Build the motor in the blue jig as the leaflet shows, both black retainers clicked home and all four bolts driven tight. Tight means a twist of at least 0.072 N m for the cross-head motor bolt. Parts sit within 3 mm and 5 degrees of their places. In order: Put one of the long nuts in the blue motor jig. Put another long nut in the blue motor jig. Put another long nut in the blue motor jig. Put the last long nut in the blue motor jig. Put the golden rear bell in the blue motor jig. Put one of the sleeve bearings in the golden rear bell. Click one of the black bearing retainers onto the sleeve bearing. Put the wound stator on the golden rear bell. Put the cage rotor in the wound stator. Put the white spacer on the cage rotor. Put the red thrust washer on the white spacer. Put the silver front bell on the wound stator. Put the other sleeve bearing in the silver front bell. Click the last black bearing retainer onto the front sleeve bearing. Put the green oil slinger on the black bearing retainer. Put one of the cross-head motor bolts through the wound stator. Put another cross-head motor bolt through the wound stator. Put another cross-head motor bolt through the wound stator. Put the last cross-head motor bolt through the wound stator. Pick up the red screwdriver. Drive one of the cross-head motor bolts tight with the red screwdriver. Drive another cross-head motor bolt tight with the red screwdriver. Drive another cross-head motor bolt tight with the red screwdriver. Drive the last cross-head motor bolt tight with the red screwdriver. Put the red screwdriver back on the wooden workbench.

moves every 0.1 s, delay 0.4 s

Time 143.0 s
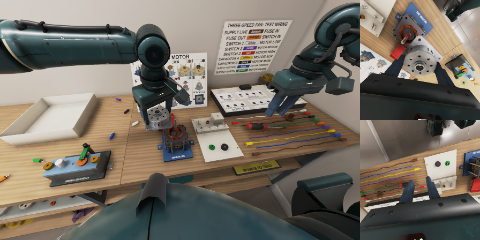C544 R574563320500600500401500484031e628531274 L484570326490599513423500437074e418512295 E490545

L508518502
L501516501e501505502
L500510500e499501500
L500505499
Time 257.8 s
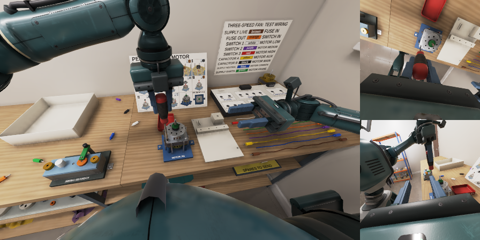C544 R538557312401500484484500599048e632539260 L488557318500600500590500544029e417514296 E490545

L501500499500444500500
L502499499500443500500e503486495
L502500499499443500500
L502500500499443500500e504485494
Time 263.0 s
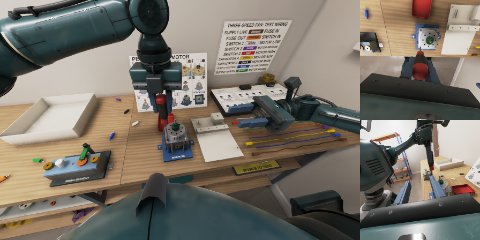C544 R538557312401500484484500599048e632539260 L489558319500600500599500489029e417518297 E490545

L499502501500520500500
L500500500500499500500
hold
hold
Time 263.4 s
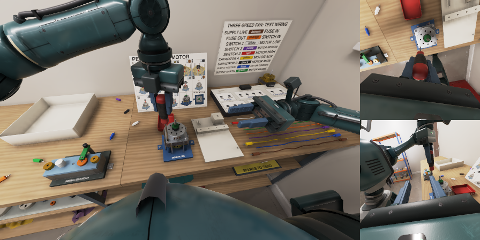C544 R538557312401500484484500599048e632539260 L489558319500600500592500462029e418520298 E490545

hold
hold
L499501501500511500500
L499502502500521500500
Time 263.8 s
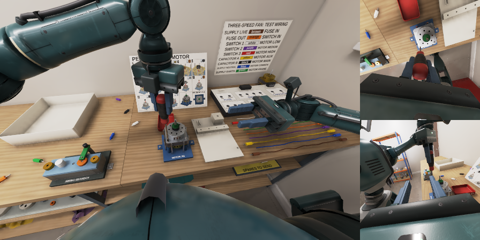C544 R538557312401500484484500599048e632539260 L489558319500600500593500463029e418520298 E490545

L499503502500516500500
hold
hold
L499496501e500488497
L499489501500497501500e500477494
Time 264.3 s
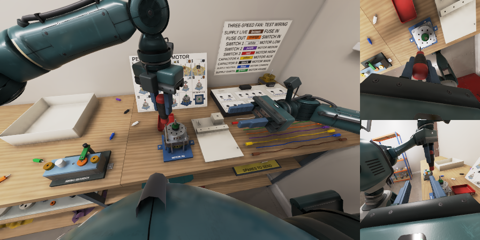C544 R538557312401500484484500599048e632539260 L489558319501600499585499447029e418521298 E490545

L500483500500477501500e503476494
L502483498500456501500e503480494
L502486499500447500500e502482494
L502487499500445500500e503482494
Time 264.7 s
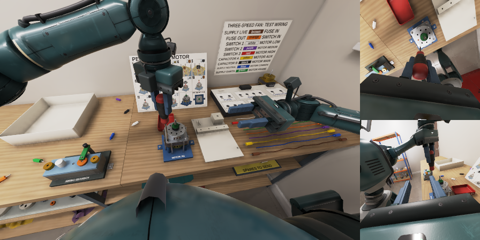C544 R538558312401500484484500599048e632539260 L489557319501600499584499445029e418517297 E490545

L507490499500445500500e507483495
L513495500500445500500e513484497
L517497501499445500500e516485498
L517497502499445500500e516485497
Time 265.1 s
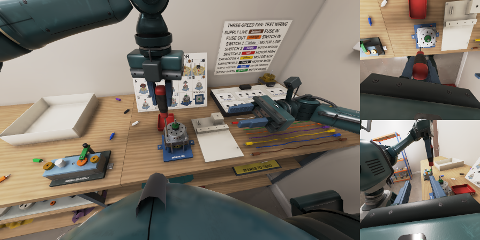C544 R538557312401500484484500599048e632539260 L489550319500600500600500506029e419509294 E490545

L516498503500445500500e517486497
L516499505500445500500e517487497
L516500506499445500500
L515500507499444500500
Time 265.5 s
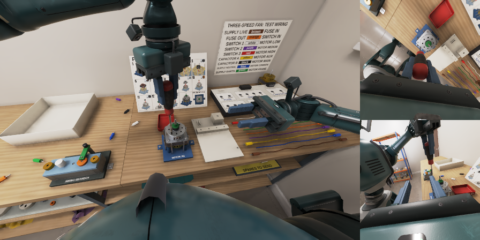C544 R538557312401500484484500599048e632539260 L495548319500600500563500578029e425502293 E490545

L511500510500444500500
L508500514500445500500
L506500516500445500500e515493497
L504500517500445500500e515492496
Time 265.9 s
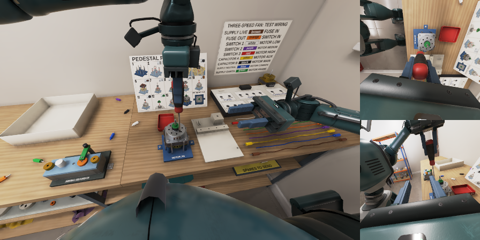C544 R538558312401500484484500599048e632539260 L502548321500600499485501599029e433497292 E490545

L502500517500445500500e513493496
L499501517500445500500e512495497
L498501517500445500500e511496497
L498501516499445500500e511497497
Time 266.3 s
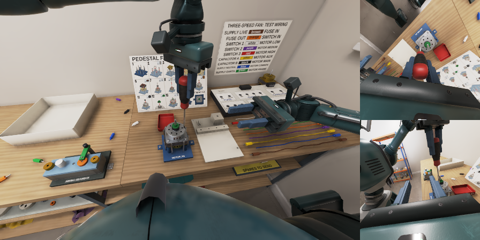C544 R538558312401500484484500599048e632539260 L505548327500600500416500555029e440494291 E490545

L498504512499445500500e510496497
L498508509500445500500
L498509507500445500500
L498510506500448500500e500506504
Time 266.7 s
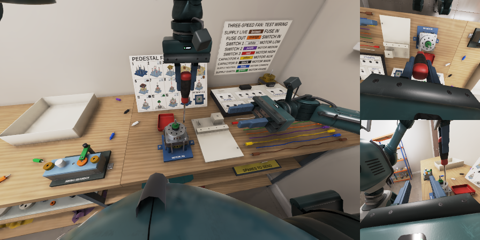C544 R538557312401500484484500599048e632539260 L505548335500600500403500475029e445493289 E490545

L499509504500468500500
L499508501500489500500
hold
L500501499500500500500
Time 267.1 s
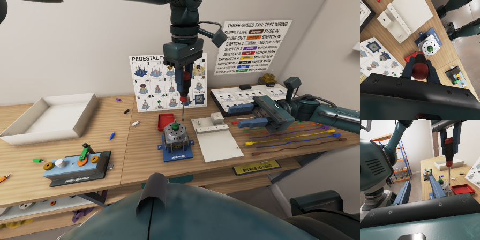C544 R538557312401500484484500599048e632539260 L504551339500600500453500412029e447493290 E490545

hold
hold
hold
L500501499499479500500
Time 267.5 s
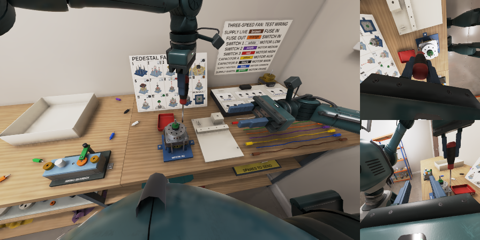C544 R538557312401500484484500599048e632539260 L504554339500600500470500405029e446494290 E490545

L500502498499458501500
L500502499500451501500e508490493
L500502500500455500500
L500502500500472500500
L500503500500490500500
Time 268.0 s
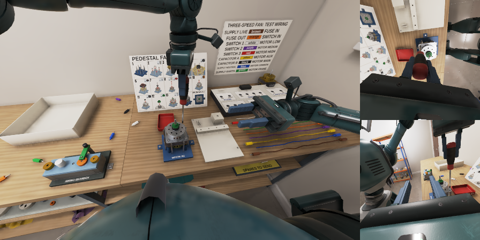C544 R538557312401500484484500599048e632539260 L504554339500600499501499400029e447493289 E490545

L500505500
L500506500500500500500
L500505500
hold
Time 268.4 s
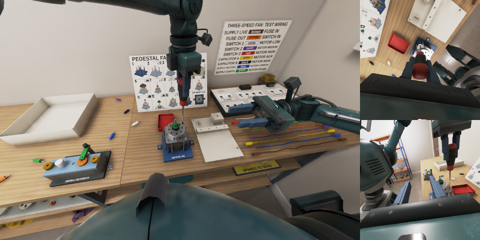C544 R538557312401500484484500599048e632539260 L504556339500600500543500410029e449491288 E490545

hold
L500504500500524500500e498504503
L501504499500548500500e494508506
L500504499500557500500e491511509
L500504499500558500500e491512509
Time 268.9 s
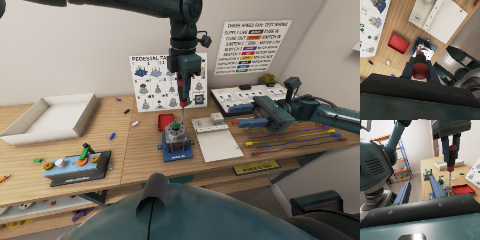C544 R538557312401500484484500599048e632539260 L503557339500600500543500410029e449491288 E490545

L500504499500558500500e492512508
L500503499500558500500e493512508
L499503499500558500500
L499503499500558500500e494511507
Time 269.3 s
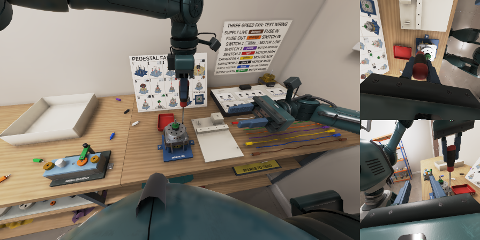C544 R538557312401500484484500599048e632539260 L504557339500600500479500402029e446495291 E490545

L499503500500558500500
L498503500500558500500e495511506
L498503500500557500500
L498503500500557500500
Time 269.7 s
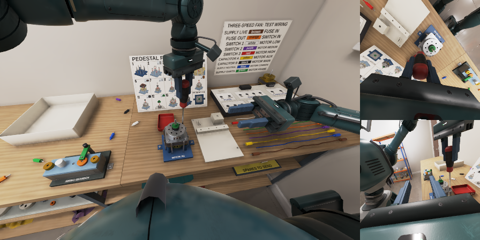C544 R538557312401500484484500599048e632539260 L504557338500600500412500452029e443499294 E490545

L498503500500558501500e497510505
L498503500500558501500
L498503501500558500500e498509504
L498503501500558500500
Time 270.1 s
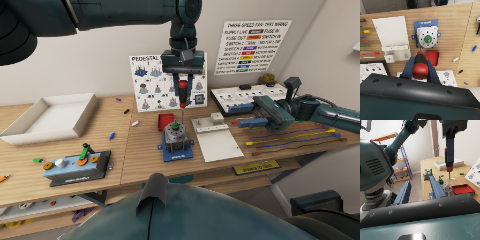C544 R538557312401500484484500599048e632539260 L503557338501600500406501535029e440504296 E490545

L498503501501558500500
L499503501501557501500e499508503
L499503502501557501500
L499503502500558501500e501508503
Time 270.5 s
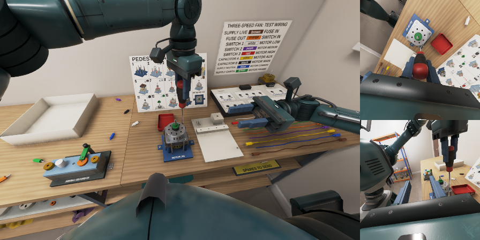C544 R538558312401500484484500599048e632539260 L503557338501600499466501594029e439508298 E490545

L499503502500558500500
L499503502501554500500e500508503
L499503501501534500500
L499503501500513501500
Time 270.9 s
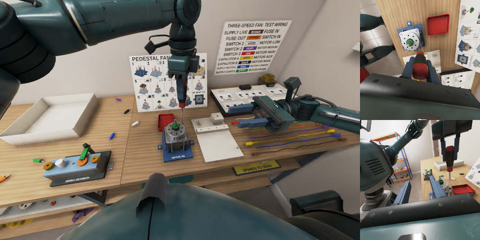C544 R538558312401500484484500599048e632539260 L503557339500600500548500588029e439511299 E490545

hold
hold
L499500501
L499497501500496501500
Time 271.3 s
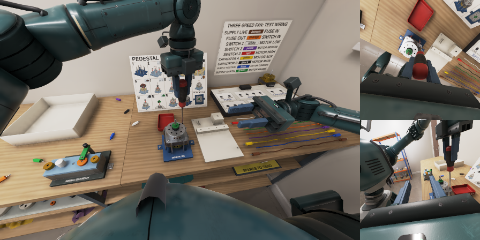C544 R538557312401500484484500599048e632539260 L503557339500600500590500544029e439513300 E490545

L499495500500476501500e502493498
L499496499501455501500e499490496
L500498498500445500500e500491497
L500500499499443500500
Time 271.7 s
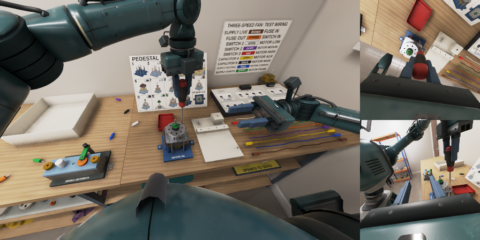C544 R538557312401500484484500599048e632539260 L503557339500600499589500545029e439513300 E490545

L501499499500443500500e501492497
L501500499500444500500
L501500499499444500500e502491496
L501500499499443500500
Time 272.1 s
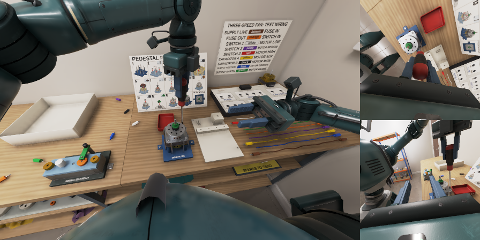C544 R538557312401500484484500599048e632539260 L502556339500600499534501594029e439509299 E490545

L501500499500443501500
L501500499500443500500e503490496
L501500500499443500500
L501499500499443500500
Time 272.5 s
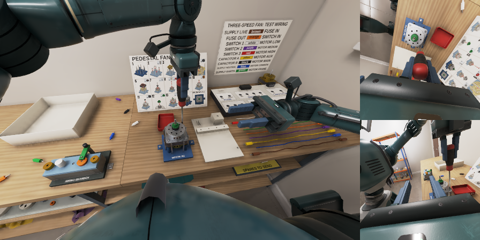C544 R538557312401500484484500599048e632539260 L503556338500600499452501588029e440505297 E490545

L502500501500443500500e505489495
L501500501500443500500
L501500500500443500500
L501500501499443500500e507489494
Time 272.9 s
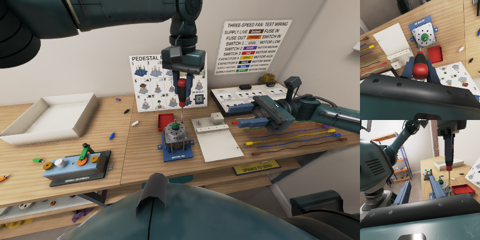C544 R538557312401500484484500599048e632539260 L503556338500600499402500521029e441502295 E490545

L500500501499443500500
L500499501500443501500
L500500501500444501500e509490493
L500500501500444500500
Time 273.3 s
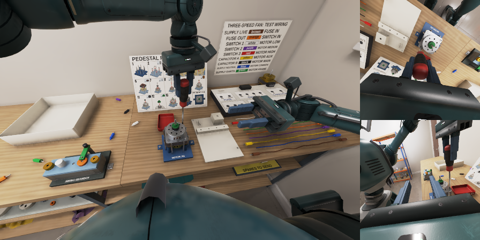C544 R538557312401500484484500599048e633539260 L504556339501600499420500440029e444498293 E490545

L499500501500443500500e508489492
L499501500499447500500
L500503500500467500500
L500505500500492500500
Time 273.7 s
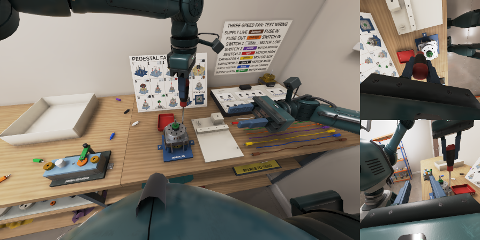C544 R538558312401500484484500599048e632539260 L504556339500600500493500400029e447493290 E490545

L500505500500522500500
L501503500500545500500e494508506
L501503499500556500500
L500503499500558500500e492511508
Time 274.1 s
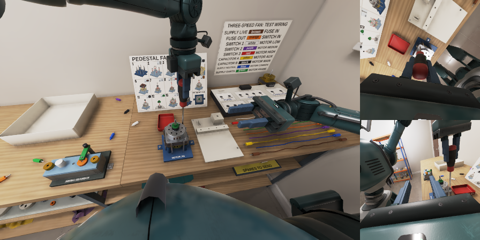C544 R538557312401500484484500599048e632539260 L503557339500600500541500409029e449491288 E490545

L500503499500558499500
L499503499500558499500e492512508
L499503499500558500500
L499503499500558500500e494511506
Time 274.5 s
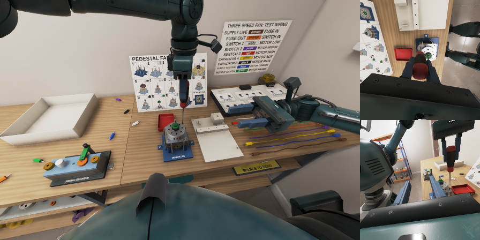C544 R538558312401500484484500599048e632539260 L504557339500600500468500405029e446495291 E490545

L499503500500558500500
L499503500500559500500e495511506
L498503500500559500500
L498503500500558500500
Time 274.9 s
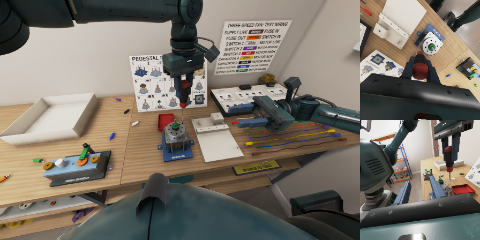C544 R538557312401500484484500599048e632539260 L504557338500600500408500462029e443499294 E490545

L498503500500558500500e496511505
L498503501500558500500
L498503501501558500500e498508504
L498503501501558500500
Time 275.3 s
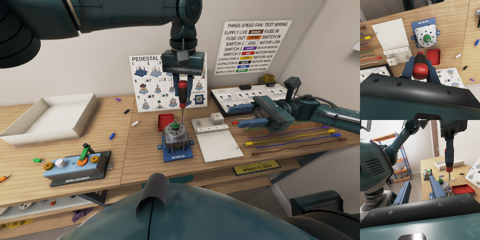C544 R538557312401500484484500599048e632539260 L503557338500600499411501545029e440504296 E490545

L499503501501558500500
L499503502500558500500e500509504
L499503502500558500500
L499503502501558500500
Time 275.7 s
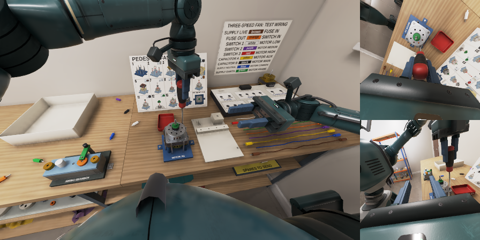C544 R538557312401500484484500599048e632539260 L503557338500600500476500597029e439507298 E490545

L499503502501558500500e500508503
L499503502501554500500
L500503501501535501500
hold
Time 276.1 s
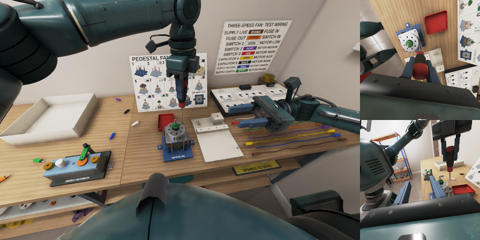C544 R538557312401500484484500599048e632539260 L503557339500600500557500582029e439511299 E490545

hold
L499503501500501500500
hold
hold
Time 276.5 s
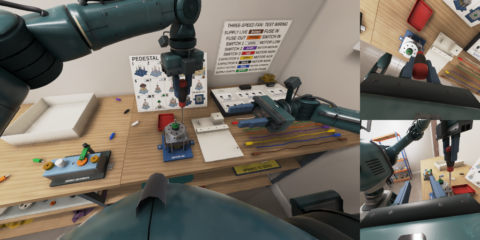C544 R538557312401500484484500599048e632539260 L503557339500600500590500543029e439513300 E490545

L499500501
L499497501500496500500
L499496501500476500500e501493498
L499496500500455501500e502490497
L500498498500446501500e501491497
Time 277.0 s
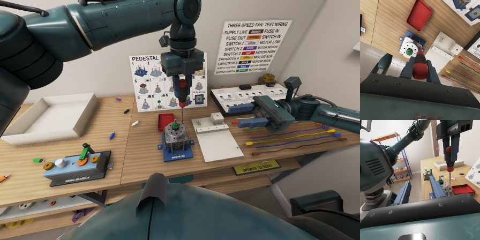C544 R538557312401500484484500599048e632539260 L503557339500600500590500543028e439513300 E490545

L500500498499444500500
L500499499499443500500e501492497
L501499499500443500500
L502500499500443501500
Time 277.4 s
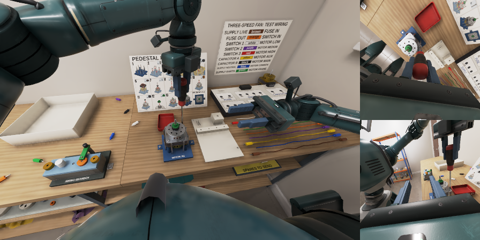C544 R538557312401500484484500599048e632539260 L503556339499600500554500584028e439510299 E490545

L501500499499443500500e502491496
L501500500499443500500
L501500499500443500500
L501500500500443500500e503490495
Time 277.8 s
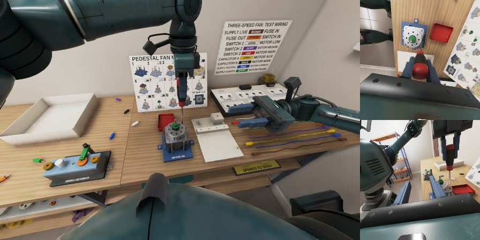C544 R538557312401500484484500599048e632539260 L503556338499600500472500596028e440507298 E490545

L501500500500443500500
L501499500500443500500e505489495
L501500500499443500500
L501500501499443500500e506490495
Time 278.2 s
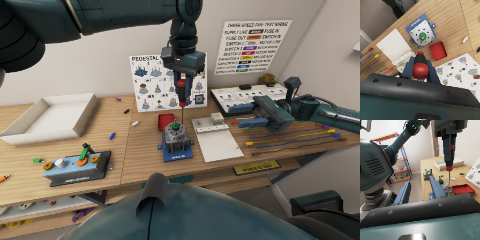C544 R538557312401500484484500599048e632539260 L503556338500600499409500541028e441503296 E490545

L501500501499444501500
L500500501500443501500e507489494
L500500501500443500500
L500500501500443500500e507489493
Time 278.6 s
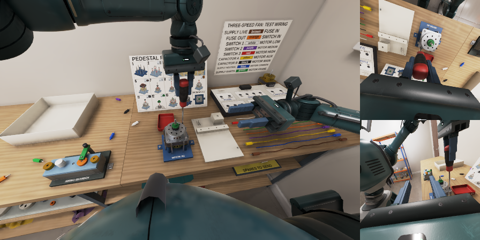C544 R538557312401500484484500599048e632539260 L504556338500600499409500458028e443499293 E490545

L500500501500443500500
L500499501500443501500e509490492
L499501501499448500500
L499503501500467500500
